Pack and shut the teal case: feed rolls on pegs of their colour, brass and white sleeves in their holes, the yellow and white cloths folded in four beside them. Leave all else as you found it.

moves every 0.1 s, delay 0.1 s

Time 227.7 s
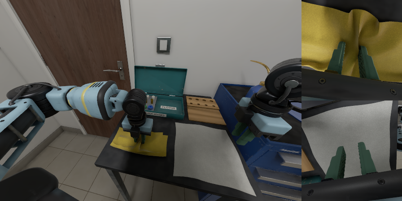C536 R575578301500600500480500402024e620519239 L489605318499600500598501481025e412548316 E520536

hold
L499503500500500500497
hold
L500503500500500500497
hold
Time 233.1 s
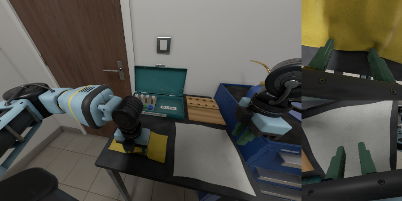C536 R575578301500600500480500402024e620519239 L486603304500600500598500481062e409548316 E520536

L500503499500500501500
hold
hold
L499503499
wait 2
L500504499
hold
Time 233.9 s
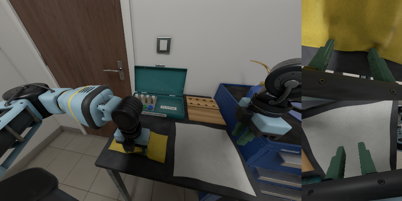C536 R575578301500600500480500402024e620519239 L486604304500600500598500481062e409548316 E520536

L500503499
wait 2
L500503498500501501497
hold
L500502499500500501497
L500502500
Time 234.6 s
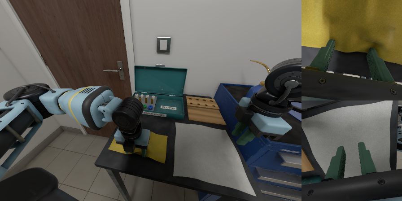C536 R575578301500600500480500402024e620519239 L486604304499600501598501481056e410549316 E520536

L500502500500500500497
L500502500
L500502500500500500497
L500503500
L500503500499500500497
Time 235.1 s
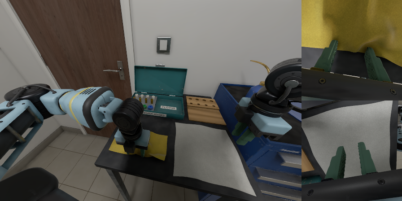C536 R575578301500600500480500402024e620519239 L486605304499600501598501481050e410549316 E520536

hold
L500503500500500500497
hold
L500504500500500500497
hold
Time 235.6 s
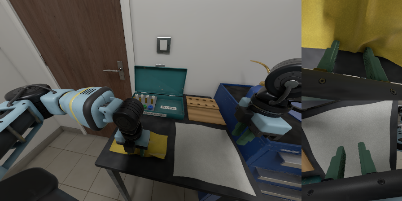C536 R575578301500600500480500402024e620519239 L486605304499600501598501481042e410549316 E520536

L499503500499500500497
hold
L500503500499500500497
hold
L500503500500500500497
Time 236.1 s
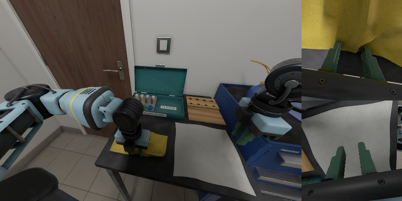C536 R575578301500600500480500402024e620519239 L486605304499600500598501481037e410549316 E520536

hold
L500503500500500500497
hold
L500504500500500500497
L500503500
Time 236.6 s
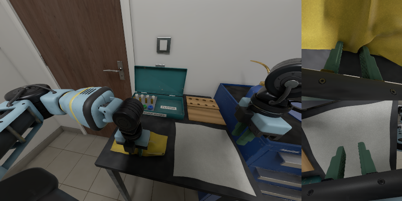C536 R575578301500600500480500402024e620519239 L486605304499600501598501481029e410549316 E520536

L500503500499500500497
hold
L500503500499500500497
hold
L501504499500500500497
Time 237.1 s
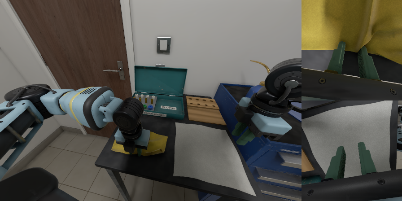C536 R575578301500600500480500402024e620519239 L486605304499600500598501481025e410549316 E520536

L501503499
hold
L501503500499500499497
hold
hold
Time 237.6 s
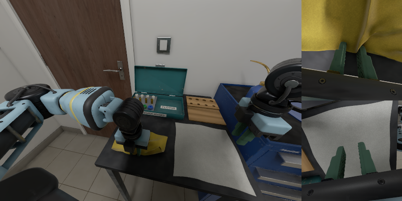C536 R575578301500600500480500402024e620519239 L486605304499600500598501481021e410549316 E520536

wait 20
L501503499500500500540
L501503499500500500540
L501503500500500499536
hold
hold
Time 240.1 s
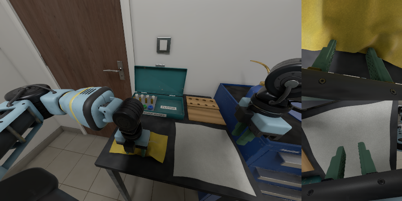C536 R575578301500600500480500402024e620519239 L486605304500600501598500481061e410549316 E520536

hold
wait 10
L500499500
L499496500
L499490501
L498484502
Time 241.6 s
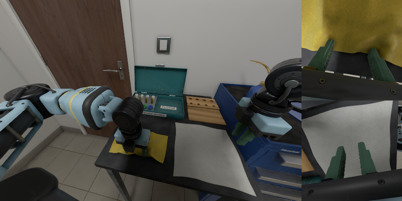C536 R575578301500600500480500402024e620519238 L486604304499600500598501481062e410549316 E520536

L494481506
L489482510
L483489513
L480495516
L479498516
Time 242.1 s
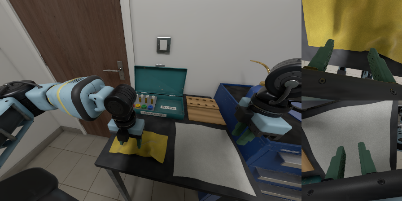C536 R575578301500600500480500402024e620519239 L479596310500600500598500481062e402545312 E520536

L479499516
L479499517
L479499516
L482498514e486497491
L484499513e489495492
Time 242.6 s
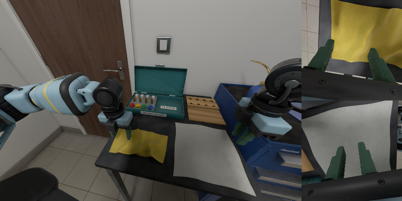C536 R575578301500600500480500402024e620519239 L469595318500600500598500481062e393546308 E520536

L489499509e491499494
L493499506
hold
hold
hold
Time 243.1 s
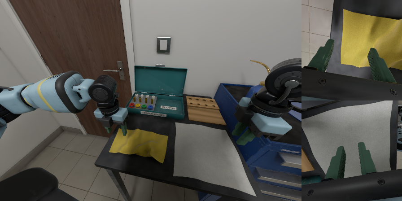C536 R575578301500600500480500402024e620519239 L464595321499600500598501481062e389545305 E520536

L499502500500499500493
L499505499500498500500
L499509498500496500494
L498512498500495499500
L498514498500495499500
L498513498500494499500
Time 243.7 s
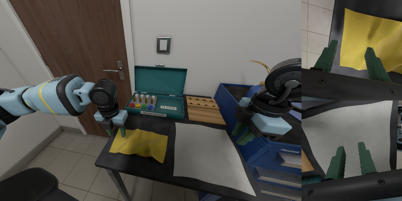C536 R575578301500600500480500402024e620519239 L464599320500600500599500487050e388547304 E520536

L499510499500495499500
L499506500
L499503499
hold
L500500500
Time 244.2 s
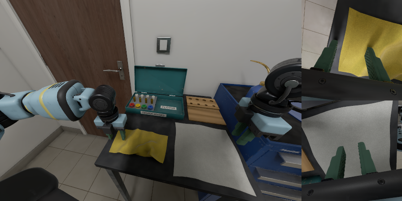C536 R575578301500600500480500402024e620519239 L463603320501600500600499492050e387549303 E520536

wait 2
L500501500
L500502500
L500503500
L500503500
L500503500
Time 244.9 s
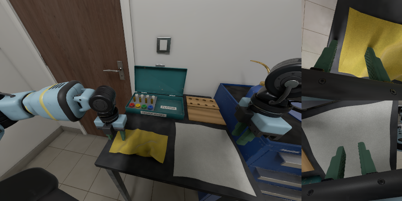C536 R575578301500600500480500402024e620519239 L463604320501600500600499492050e387549303 E520536

L500503500
L500503500
L500503500
L500503500
L500503500
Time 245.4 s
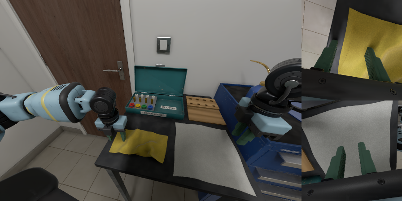C536 R575578301500600500480500402024e620519239 L463605320501600500600499492050e387550303 E520536

L500504500
hold
hold
L500503500
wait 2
L500503500500499500500
hold
L500503500499500499500
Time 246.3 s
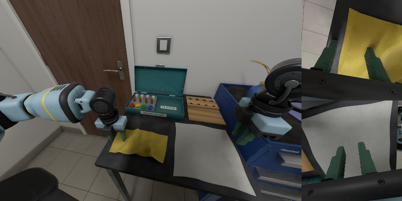C536 R575578301500600500480500402024e620519239 L463605320502600500600498492050e387550303 E520536

hold
L500504500500500499500
L500503500
hold
hold
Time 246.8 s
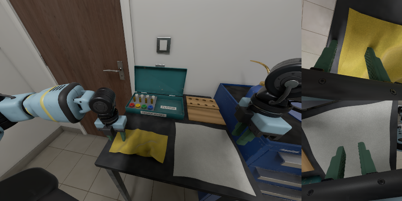C536 R575578301500600500480500402024e620519239 L463605320502600500600498492050e386550303 E520536

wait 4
L500503500500500499497
hold
L502503499499500499497
L503503499
L504503499500500499497
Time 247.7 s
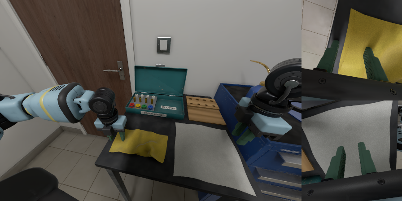C536 R575578301500600500480500402024e620519239 L463605320502600500600498493045e386550303 E520536

hold
L504503499500500499497
hold
L503503499499500499497
L503503499
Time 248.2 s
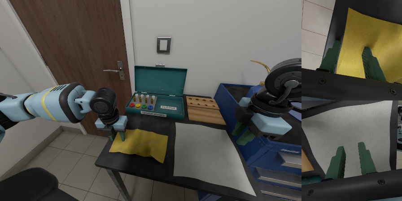C536 R575578301500600500480500402024e620519239 L464605320502600500600498493037e387550303 E520536

L503504500500500499497
L503504500
L503504500499500499497
hold
L503504499500501499497
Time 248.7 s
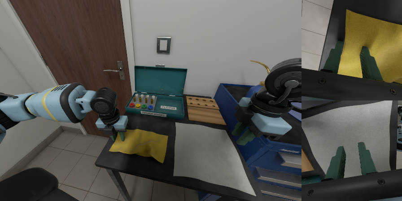C536 R575578301500600500480500402024e620519239 L464605320503600500600497493033e387550304 E520536

L504504499
L503504499500500499497
hold
L502504500499500499497
hold
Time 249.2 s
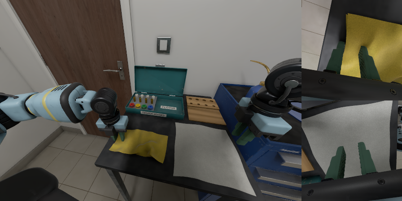C536 R575578301500600500480500402024e620519239 L465605320503600500600497493025e387550304 E520536

L502504500500500500500
hold
hold
hold
L501504500499500500503
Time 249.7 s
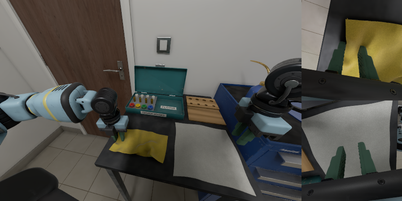C536 R575578301500600500480500402024e620519239 L465605320503600500600497493024e388550304 E520536

L501504500500500500497
L501504499500500500497
L501504499500500500497
L501504499
L502505499
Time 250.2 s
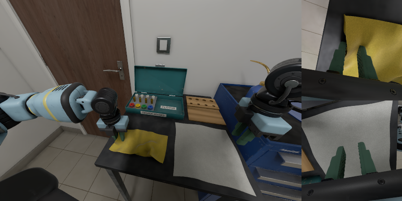C536 R575578301500600500480500402024e620519239 L466605320504600501600496493020e388550304 E520536

L502504500499500500497
hold
L501504499500500501497
L502504499
L501505499499500500497
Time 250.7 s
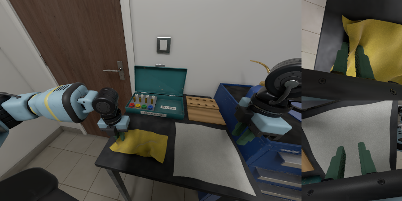C536 R575578301500600500480500402024e620519239 L467605320503600501600497493014e388550305 E520536

L502504499
L501504500500500500497
hold
L501505500500500501497
L502504499
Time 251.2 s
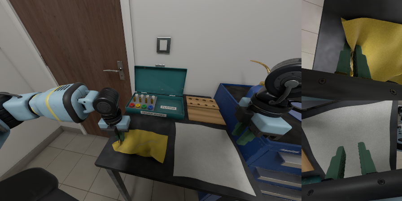C536 R575578301500600500480500402024e620519239 L467605320504600501600496493003e389551305 E520536

hold
L503504499
hold
hold
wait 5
L502500500500500500497
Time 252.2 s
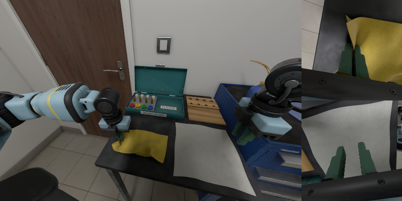C536 R575578301500600500480500402024e620519239 L467605320503600501600497493003e390550306 E520536

L502499500499501499500
L502495500
L501489499
L501484500
L501483500500501501500
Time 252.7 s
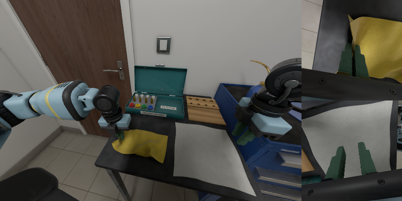C536 R575578301500600500480500402024e620519239 L468601320504600500600496492003e390549306 E520536

L503483500499502501500
L504483499499502501500
L505483500500503501500
L505483500
L506484500500503500500
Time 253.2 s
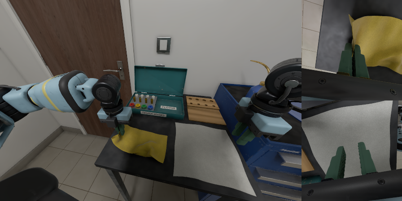C536 R575578301500600500480500402024e620519239 L470591319502600499599498488003e393546308 E520536

L505483499500503500500
L506483499500503501500
L506484499500503501500
L506484500e506489503
L505484500500502500500
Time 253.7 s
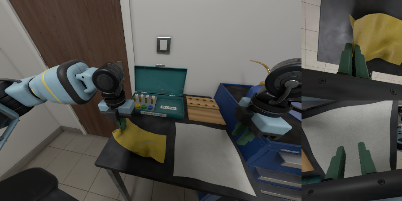C536 R575578301500600500480500402024e620519239 L473583319501600499599498483003e396543309 E520536

L505485500500503501500
L504487499
L503491500500502500500
L502495500
L501498500
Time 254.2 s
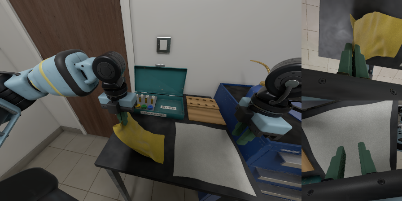C536 R575578301500600500480500402024e620519239 L475576319501600499598499480003e399538311 E520536

hold
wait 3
L501497500
L501493500500500499500
L503488501500500497500
L504483501499500496500
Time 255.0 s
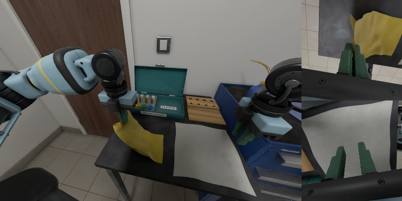C536 R575578301500600500480500402024e620519239 L476574319502600499598498480003e400538311 E520536

L505479501499500495500
L506476501499500494500
L505475501499500494500
L505474502499500494500
L504475503499500494500
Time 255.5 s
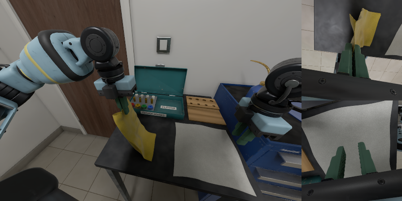C536 R575578301500600500480500402024e620519239 L478562319512599497597487480003e400535310 E520536

L503475505499500494500
L502475507499500494500e500491498
L501477509498500495500e499492498
L499477511499500495500e499493498
L498477511499500495500
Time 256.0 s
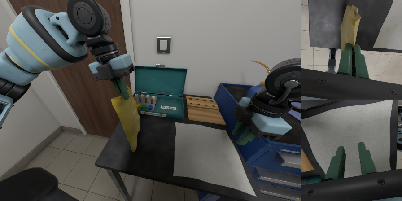C536 R575578301500600500480500402024e620519239 L480549323523597495595477481003e400531310 E520536

L498477511499500494500
L499477511499500494500
L499479511499500495500
L499483509500500496500
L499488506500500497500
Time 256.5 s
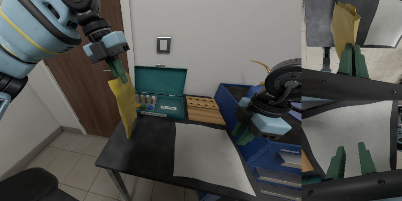C536 R575578301500600500480500402024e620519239 L479536329533594493592467481003e401528309 E520536

L499492504
hold
hold
hold
hold
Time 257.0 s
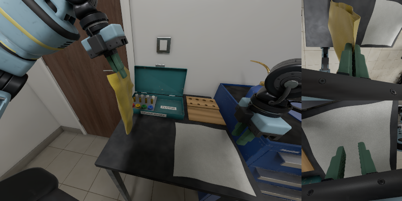C536 R575578301500600500480500402024e620519239 L478534330534594493592465481003e401527309 E520536

hold
hold
hold
hold
hold
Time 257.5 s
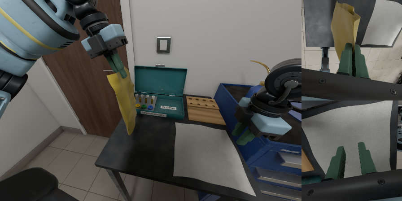C536 R575578301500600500480500402024e620519239 L478534330534594493592465481003e401527309 E520536

hold
hold
hold
hold
hold
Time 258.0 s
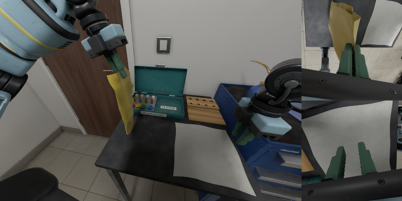C536 R575578301500600500480500402024e620519239 L478534330534594493592465481003e401527309 E520536

hold
hold
hold
hold
R498500501 B500500498
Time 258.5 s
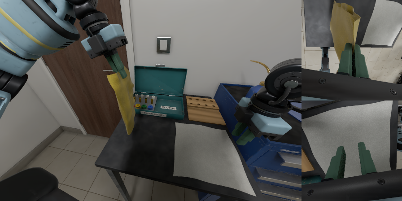C536 R575578301500600500480500402024e620519239 L478534330534594493592465481003e401527309 E520536

R496500502500499500500 B501499496
R493500504500498500500 B501499493
R492500505500498500500 B501499491
R490500506500498500500 B501499488
R487500507500497500500 B502498486
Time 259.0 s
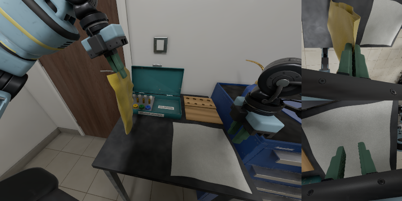C536 R572578302500600500483500401024e618519241 L478534330534594493592466481003e401527309 E520536

R485500508500497500500 B502498484
R483500508500496500500 B503497482
R482500508500496500500 B503497480
R481500509500496500500 B503497479
R480500509500496500500 B503497478
